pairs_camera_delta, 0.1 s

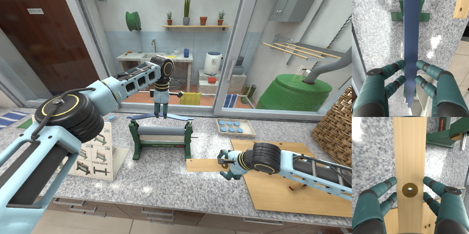R 220 217 530, -17 46 87, -1 -89 46, 48, tips 19 -33 130, 19 32 131, -19 31 131, -19 -33 131. L -69 -16 569, -8 77 64, -2 64 -77, 19, tips 19 18 130, 19 -17 129, -19 -17 129, -19 18 130. Base. Camera 630, 0 -76 -65

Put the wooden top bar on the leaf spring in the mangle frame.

R: position x=+0 y=+0 z=-1 rotation rx=+0.0 ry=+0.0 rz=-0.1 grip=-15 thumb thumb_x=+0 thumb_y=+14 thumb_z=-3 index index_x=+0 index_y=-24 index_z=-7 middle middle_x=+0 middle_y=-25 middle_z=-7 ring ring_x=+0 ring_y=+25 ring_z=-7 | L: position x=+0 y=+16 z=+14 rotation rx=-1.0 ry=-0.3 rz=-0.3 grip=-15 thumb thumb_x=+0 thumb_y=-27 thumb_z=-13 index index_x=+0 index_y=+42 index_z=-33 middle middle_x=+0 middle_y=+43 middle_z=-34 ring ring_x=+0 ring_y=-43 ring_z=-33 | base forward=+0 left=+0 turn_left=+0.0
